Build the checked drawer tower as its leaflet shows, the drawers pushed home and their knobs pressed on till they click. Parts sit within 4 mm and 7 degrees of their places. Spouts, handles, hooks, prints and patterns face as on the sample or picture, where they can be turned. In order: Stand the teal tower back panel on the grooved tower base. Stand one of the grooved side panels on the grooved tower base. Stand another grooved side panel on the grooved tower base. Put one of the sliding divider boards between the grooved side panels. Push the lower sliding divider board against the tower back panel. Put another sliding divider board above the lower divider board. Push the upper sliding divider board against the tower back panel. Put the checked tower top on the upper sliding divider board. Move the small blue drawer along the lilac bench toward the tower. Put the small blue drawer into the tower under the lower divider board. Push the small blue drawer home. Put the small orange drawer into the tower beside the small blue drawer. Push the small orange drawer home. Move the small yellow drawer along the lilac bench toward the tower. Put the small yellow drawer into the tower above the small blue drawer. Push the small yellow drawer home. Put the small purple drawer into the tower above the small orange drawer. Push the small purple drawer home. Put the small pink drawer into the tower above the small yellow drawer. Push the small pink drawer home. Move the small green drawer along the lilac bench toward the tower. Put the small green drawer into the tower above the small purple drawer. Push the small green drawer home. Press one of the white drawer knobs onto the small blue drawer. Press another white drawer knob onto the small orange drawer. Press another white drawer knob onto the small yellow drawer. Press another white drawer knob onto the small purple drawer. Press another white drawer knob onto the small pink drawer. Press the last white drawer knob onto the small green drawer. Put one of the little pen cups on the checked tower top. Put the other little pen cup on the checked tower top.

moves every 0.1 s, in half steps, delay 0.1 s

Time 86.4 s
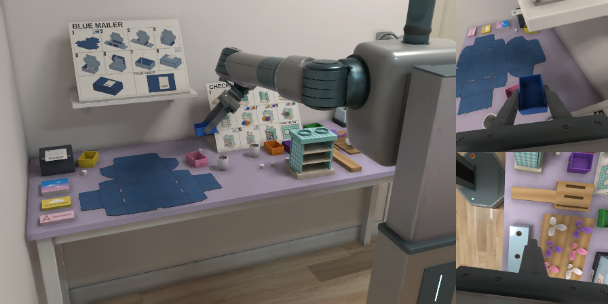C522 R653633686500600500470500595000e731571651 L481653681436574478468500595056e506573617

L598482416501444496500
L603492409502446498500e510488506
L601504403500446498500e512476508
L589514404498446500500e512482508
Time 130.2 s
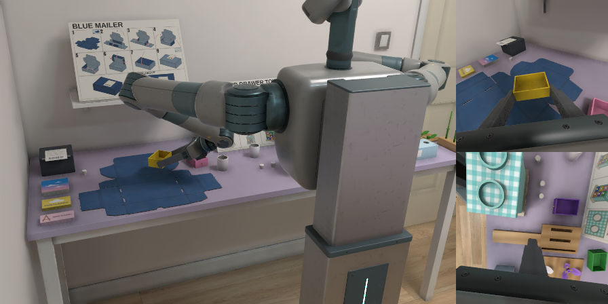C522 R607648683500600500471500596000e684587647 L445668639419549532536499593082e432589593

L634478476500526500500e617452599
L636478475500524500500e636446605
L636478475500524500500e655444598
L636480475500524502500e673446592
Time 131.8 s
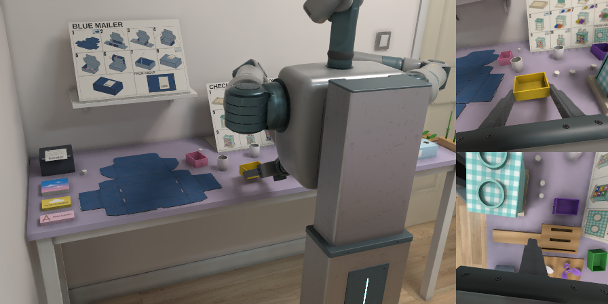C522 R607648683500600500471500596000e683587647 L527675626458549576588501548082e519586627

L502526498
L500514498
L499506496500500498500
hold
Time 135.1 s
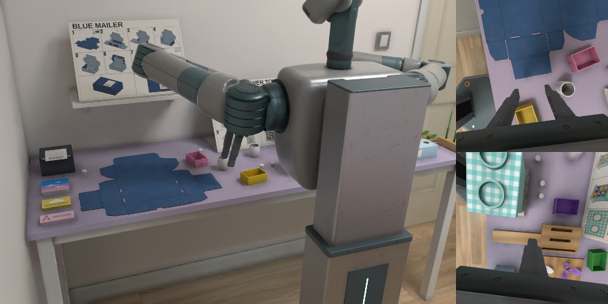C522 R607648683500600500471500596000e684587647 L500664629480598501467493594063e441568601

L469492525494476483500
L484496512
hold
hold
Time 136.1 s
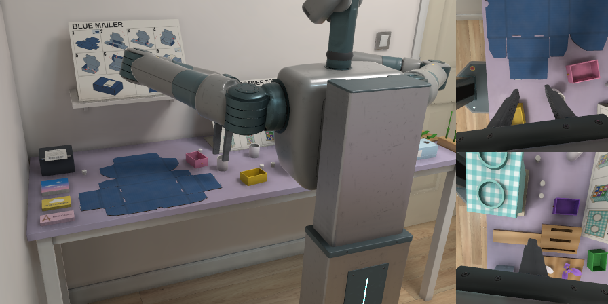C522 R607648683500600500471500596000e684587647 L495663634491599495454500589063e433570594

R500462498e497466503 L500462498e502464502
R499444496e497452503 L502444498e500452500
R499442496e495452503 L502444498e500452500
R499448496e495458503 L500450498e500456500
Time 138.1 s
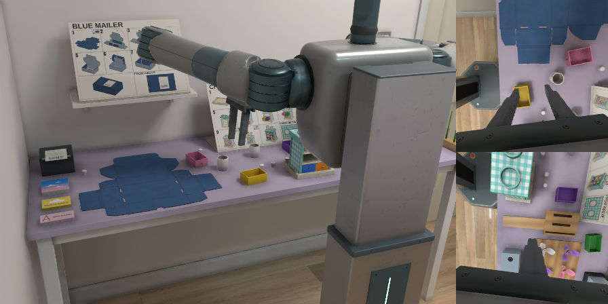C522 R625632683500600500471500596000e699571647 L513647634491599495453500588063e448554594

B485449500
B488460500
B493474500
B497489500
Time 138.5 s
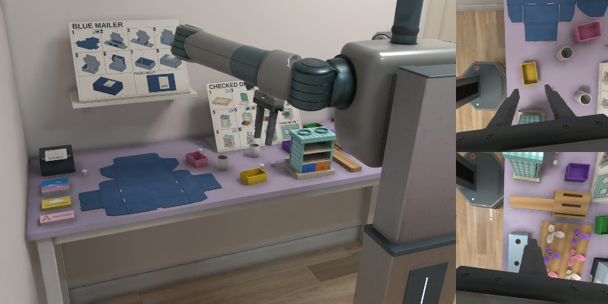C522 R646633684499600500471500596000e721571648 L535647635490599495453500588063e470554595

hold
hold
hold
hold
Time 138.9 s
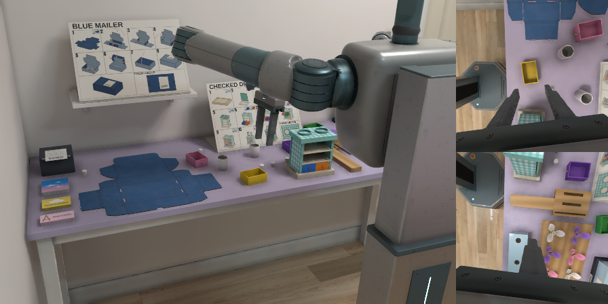C522 R646632684500600500471500596000e723571649 L534648635491599495453500588063e473554595

hold
hold
hold
hold
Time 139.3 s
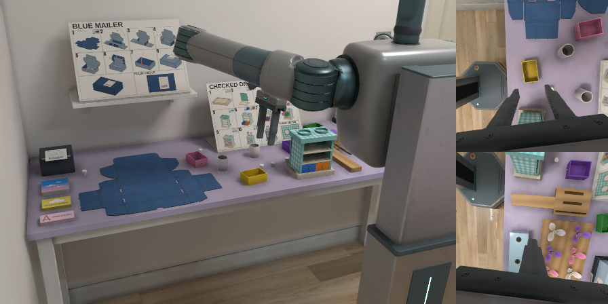C522 R647633684500600500471500596000e724571648 L536647635490599495453500588063e473554595

hold
hold
hold
L498510498
L495526497
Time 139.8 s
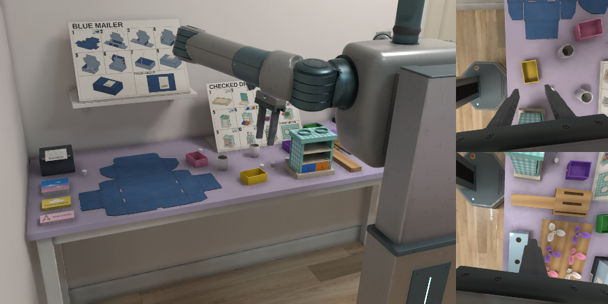C522 R647632684500600500471500596000e724571648 L535647635491599495453500588063e473554595

L490556494
L490580490
L489598488
L493598487
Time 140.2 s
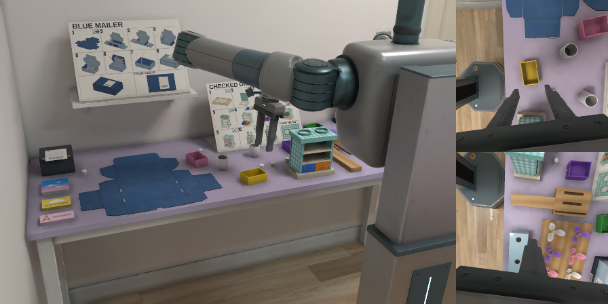C522 R647632684500600500471500596000e724571648 L534655635490599495453500588063e473559595

L496578491e505550505
L499554494e505530505
L500526498
hold
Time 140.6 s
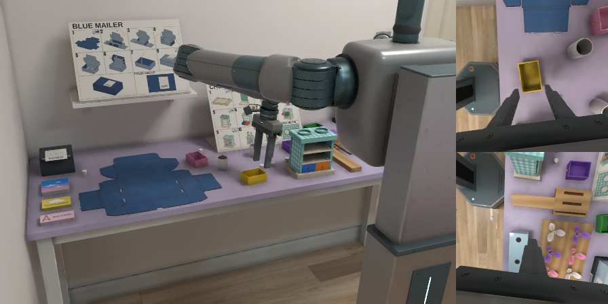C522 R647632684500600500471500596000e724571648 L533670633491599495453500588063e473568596

hold
L500498498
hold
L500500498
L500510498
L502520498
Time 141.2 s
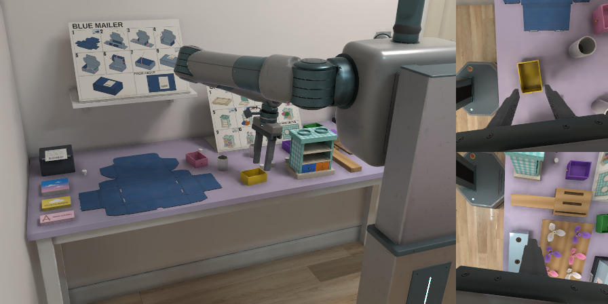C522 R647632684500600500471500596000e724571648 L533672633491599495453500588063e474569596

L501532496
L499538496
L499532496
L500520498
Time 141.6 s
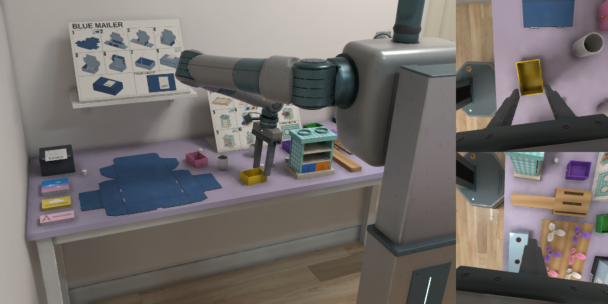C522 R647632684500600500471500596000e724571648 L533678633491599495453500588063e474572597

L500510498
L500502498
hold
L500498498500500500491
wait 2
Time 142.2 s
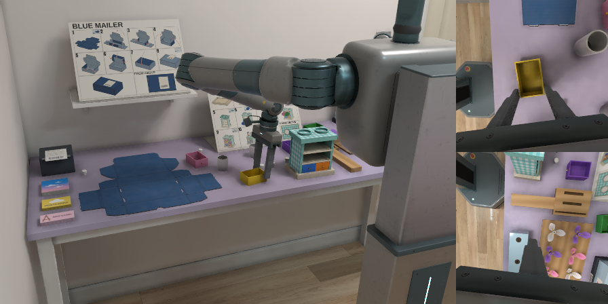C522 R647632684500600500471500596000e724571648 L533680633491599495453500588063e475574597

hold
hold
hold
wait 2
L500486498
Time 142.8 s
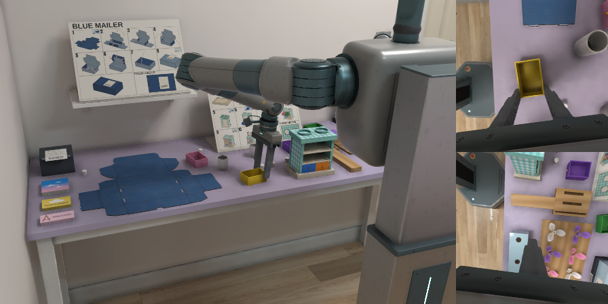C522 R647632684500600500471500596000e724571648 L533680633491599495453500588056e475574597

L500472498
L502450498502502500500
L505438495500506500500
L521436485500522500500
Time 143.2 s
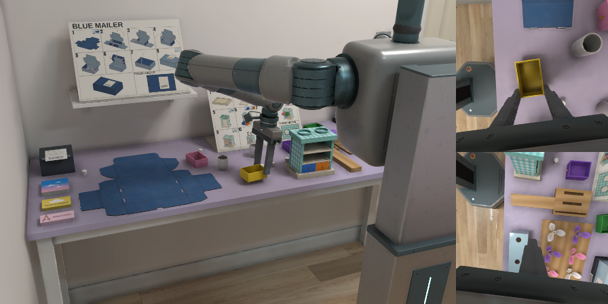C522 R647632684500600500471500596000e724571648 L533674633491599495454500589056e474572597

L539446475500540500500e514460517
L561456462500560500500
L572462455500574500500
L581464449498582500500
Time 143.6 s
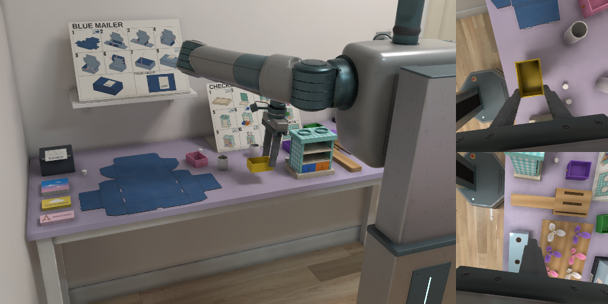C522 R647633684500600500471500596000e724571648 L541665629490599498478499597056e475565598

L585466448498584500500
L589470447500584500500e562476549
L591474449500584500500
L595480448500584500500
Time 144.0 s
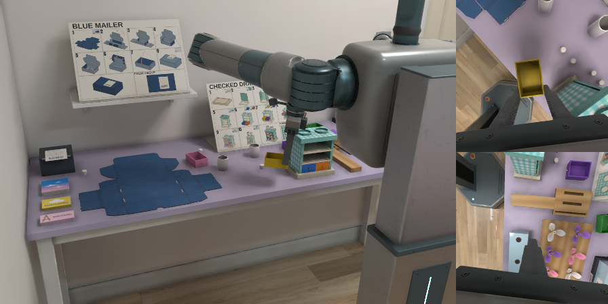C522 R647632684500600500471500596000e724571648 L558659619490599504535500594056e487560608

L600484451498582498500
L602488452498580498500
L597494460500578498500e593494549
L585508477500574500500e585500542
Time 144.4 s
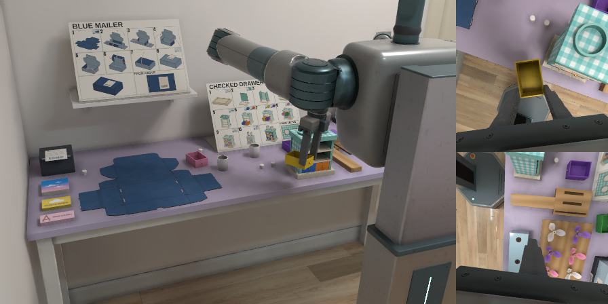C522 R647633684500600500471500596000e724571648 L575657611493599508575500566056e503558618

L566520502500568500500e566502530
L546530520500554500500
L526532533500540498500
L509524533500524498500
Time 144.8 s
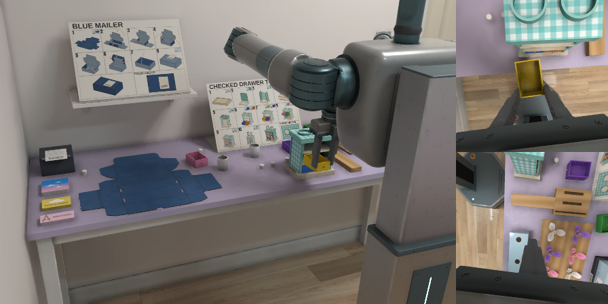C522 R647632684500600500471500596000e724571648 L585662613496599510594500535056e513560622

L498514527
L493504516
L495500507
hold
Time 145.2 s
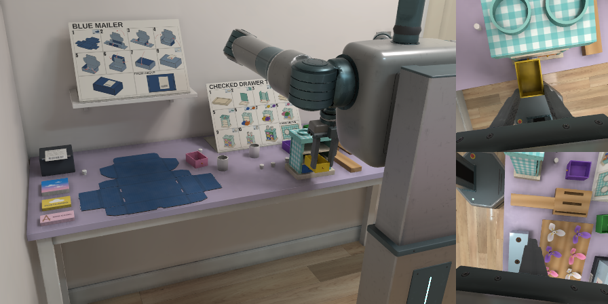C522 R647632684500600500471500596000e724571648 L585664617497599510595500530056e512560622

hold
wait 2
L498500500
L497500503
L495500507
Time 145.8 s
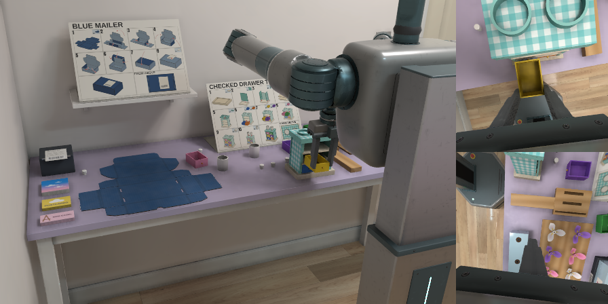C522 R647632684500600500471500596000e724571648 L585664618497599510595500530056e511560622

L494498512
L495498513
L495498513
L495498513
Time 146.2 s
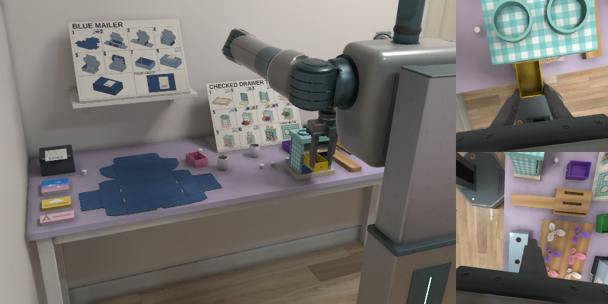C522 R647632684500600500471500596000e724571648 L584664620497599510595500531056e511560621

hold
hold
L498498498
L498498498
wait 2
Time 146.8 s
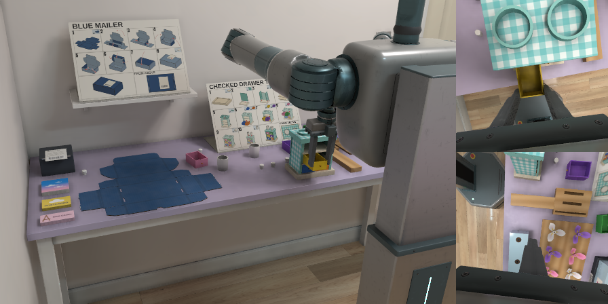C522 R647632684500600500471500596000e724571648 L584664622497599510595500531056e510560621

hold
L496498509
L490498521
L486500538
L482500549500498500500
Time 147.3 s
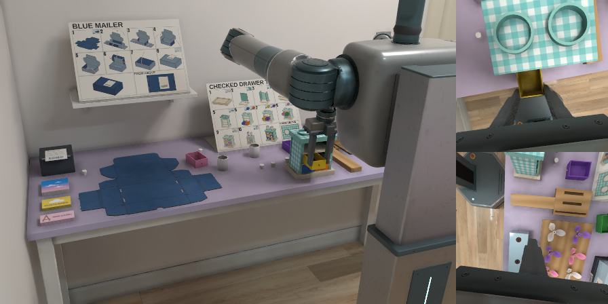C522 R647632684500600500471500596000e724571648 L583664625497599510595500531056e509559621

L484500549
L486500538e495494497
L490500521502500500500
L494498508502500500507
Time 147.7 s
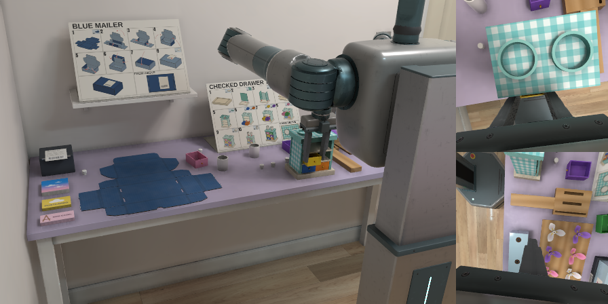C522 R647633684500600500471500596000e724571648 L580664632497600509595500531056e507559620

L498498500
hold
hold
hold
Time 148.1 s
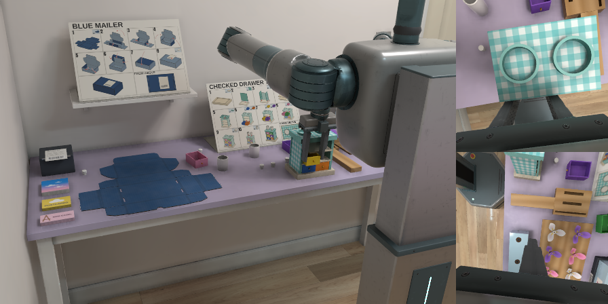C522 R647632684500600500471500596000e724571648 L580664633497599510595500531063e507558620

hold
L499498494
L503498487
L505500476
L509504469509500504500
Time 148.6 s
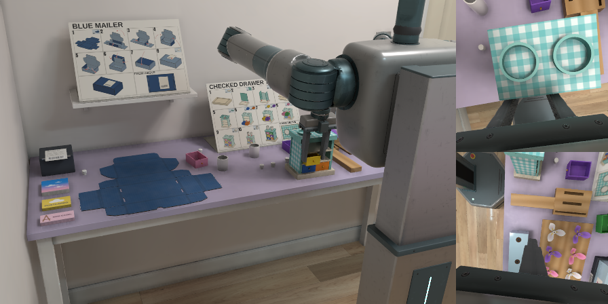C522 R647632684500600500471500596000e724571648 L580664632497599510595500531063e507558620

L509506465516500507500
L508508472520500508500
L505508478520500506500
hold
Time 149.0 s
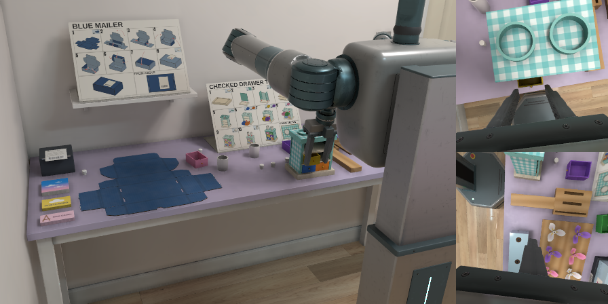C522 R647632684500600500471500596000e724571648 L582665627494598519595500531063e511560622

L501500494507500503500
hold
L498498498500500502467
L500500498500500500500
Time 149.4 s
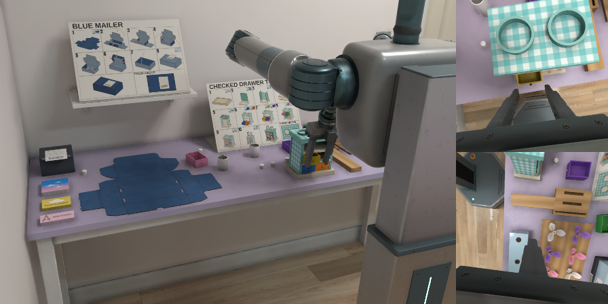C522 R647632684500600500471500596000e724571648 L582666626492597523595500531062e514561623

hold
L499498496
L498498498
L494498510
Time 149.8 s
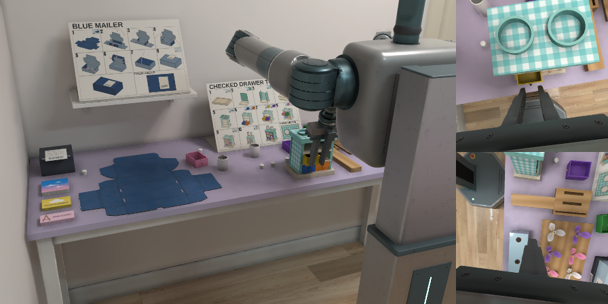C522 R647632684500600500471500596000e724571648 L582666626492597523595500531030e514561623

L491498523
L486498536
L484498538
L487498534e491488496
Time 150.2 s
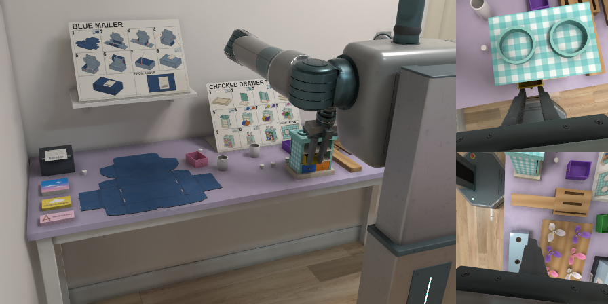C522 R647632684500600500471500596000e724571648 L581666631492597523595500531030e512560622

L491498523
hold
hold
L498498500
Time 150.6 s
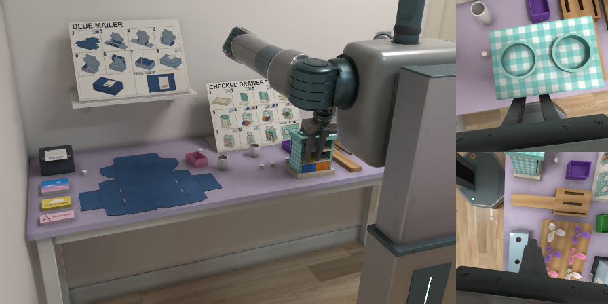C522 R647632684500600500471500596000e724571648 L579666635492597523595500531030e511559621

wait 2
L501496487
L507490476
L510474463
L509452459
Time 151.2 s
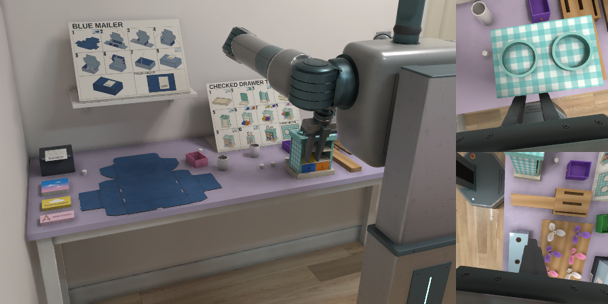C522 R647633684500600500471500596000e724571648 L580665633492597523595500531030e512558622

L505422460
L503398469498500498533
L500390492e485410479
L497396523e484414475
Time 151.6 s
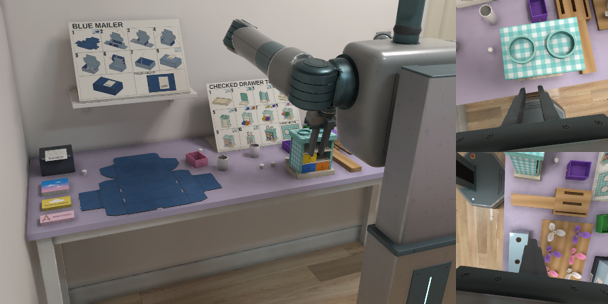C522 R647632684500600500471500596000e724571648 L581654627492597523595500531035e511551621

L494418563e487438478
L493438596e486462485
L490458619e490484492
L489470625e502496500
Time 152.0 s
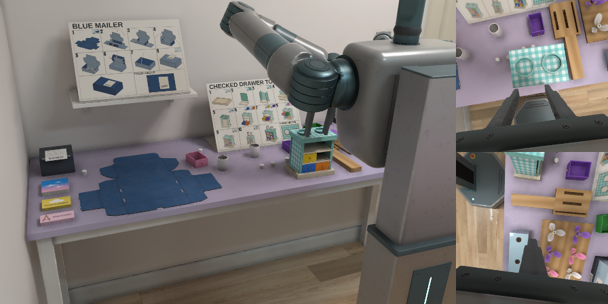C522 R647632684500600500471500596000e724571648 L581639636492597522595500531063e509538617

L488488628500498498500
L489506625498498498500
L488532620498498498500
L489552613496498499500
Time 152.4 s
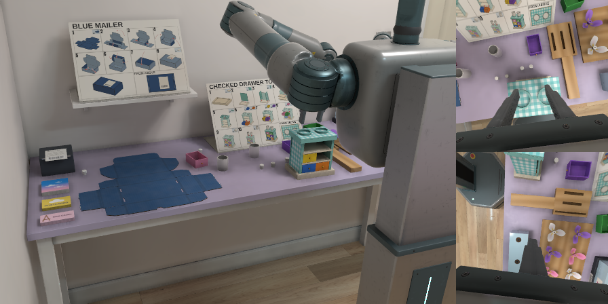C522 R647632684500600500471500596000e724571648 L579636661493598520595500532063e510541619

L488576601495496497500
L488590591493496495500
L490600582493496495500
L491604578493496497500
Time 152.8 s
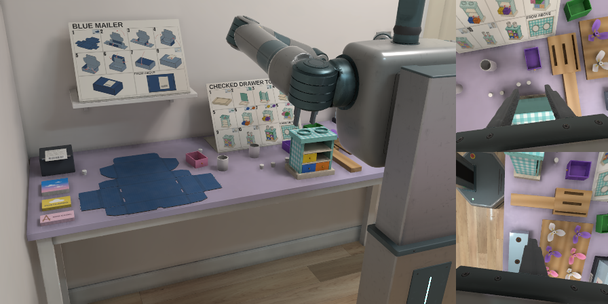C522 R647633684500600500471500596000e724571648 L577647678494599515594500534063e515552622

L493602567495496497500
L492594555495496497500
L493574534
L497554515
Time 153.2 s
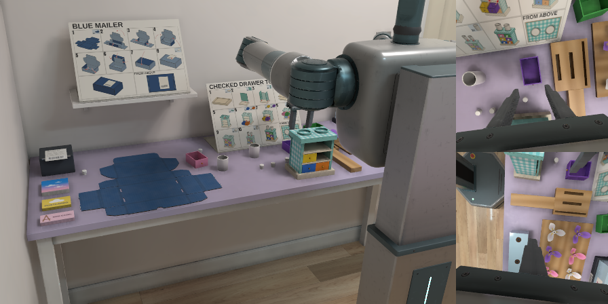C522 R647633684500600500471500596000e724571648 L576664691496599510593500536063e523568626

L498530502
hold
hold
hold
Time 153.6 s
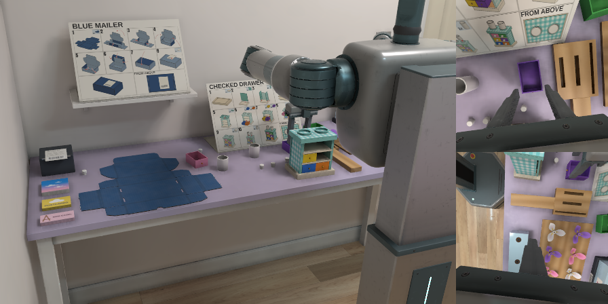C522 R647632684500600500471500596000e724571648 L575671693496599510593500537063e526574626

L501510496
L501522496500500502500
L499534496
L500538498
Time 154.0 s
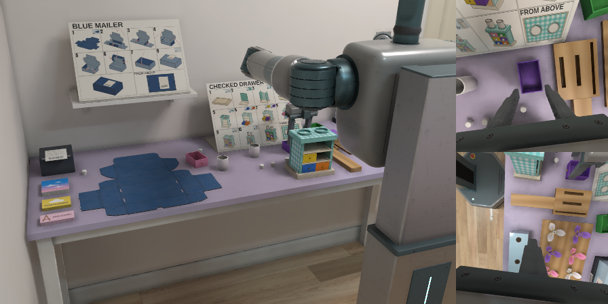C522 R647632684500600500471500596000e724571648 L576673693496599510593500536063e526575626

L498532498
L499522496
hold
hold
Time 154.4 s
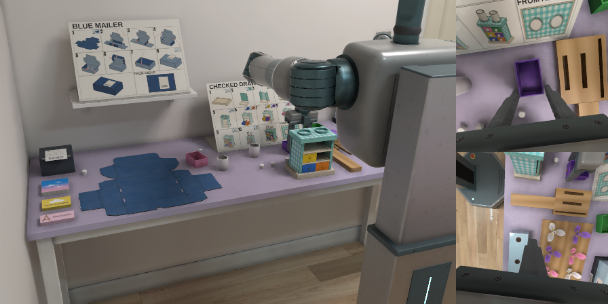C522 R647633684500600500471500596000e724571648 L576680693495599510593501537063e528579626

hold
L500498498500500500491
hold
hold
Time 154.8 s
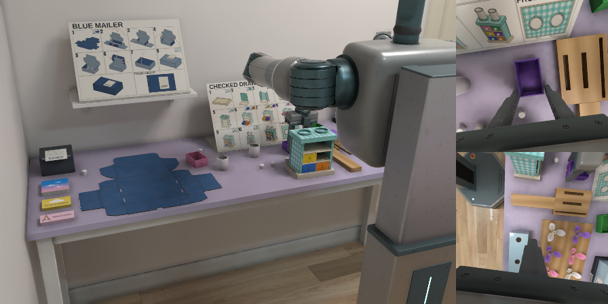C522 R647632684500600500471500596000e724571648 L576680693495599510593501537056e528579626

hold
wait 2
L497484497
L497468497
L499440494e490456500
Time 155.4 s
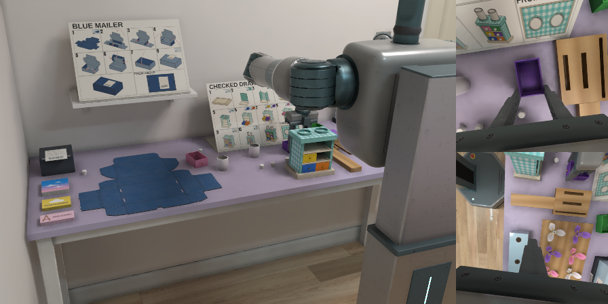C522 R647633684500600500471500596000e724571648 L576680693495599510593501536056e528579626

L501420487
L503400469500502500500
L504392446
L506386429500504500500
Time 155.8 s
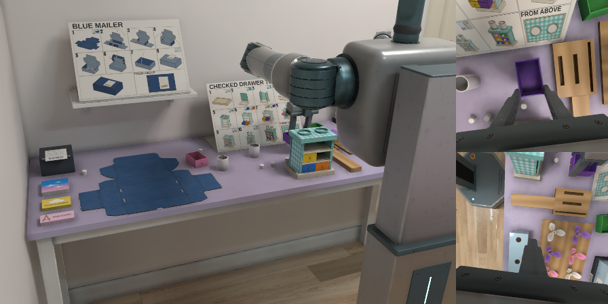C522 R647633684500600500471500596000e724571648 L576665690495599510593501536056e522565625

L507384421500504498500
L510386416500506498500
L513390411
L521400403498504500500
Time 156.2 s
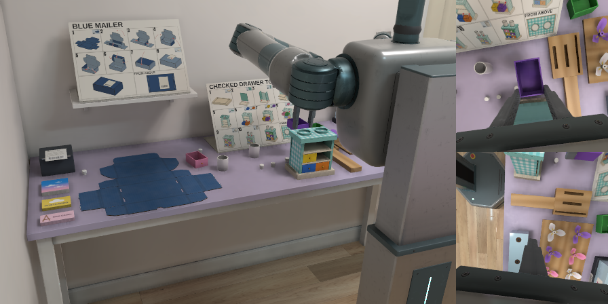C522 R647632684500600500471500596000e724571648 L577648679496599511594500534056e515554623

L528412395498504500500e485426479
L536432385
L542450378
L549470372496502499500
